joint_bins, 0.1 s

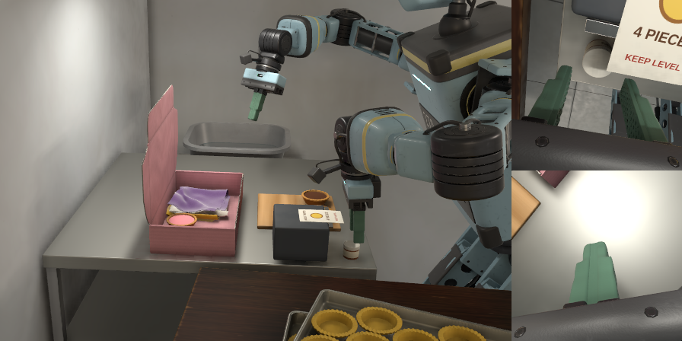R joints 131 49 -106 104 101 -60 -2, 546 -186 174, 25 34 -91, 82 -57 1, 0. L joints 114 65 -102 138 86 -84 73, 317 261 60, -9 0 -100, 0 -100 0, 48. Torso joints 434. Base. Camera 509 1333 580, 2 -94 -35, -100 -3 3

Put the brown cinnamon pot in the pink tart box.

128 128 128 128 128 128 128 0 126 128 127 127 126 129 128 108 128 128 128 128
